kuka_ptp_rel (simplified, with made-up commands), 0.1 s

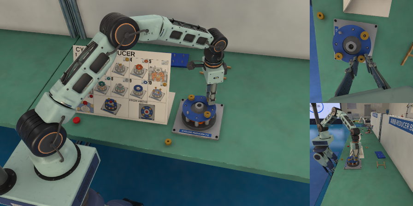R joints 33 54 -19 69 18 59 -165, 482 -428 103, 0 0 -100, 93 37 0, 24. Torso joints 375. Base. Camera -387 -499 1024, 64 23 -74, 25 -96 -8

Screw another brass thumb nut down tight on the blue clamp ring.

PTP_REL {A1 -1.40, A2 0.50, A3 -2.99, A4 -0.36, A5 3.11, A6 1.03, A7 4.92}
GRIP(15.5)
SET_torso({t1 -1.5})
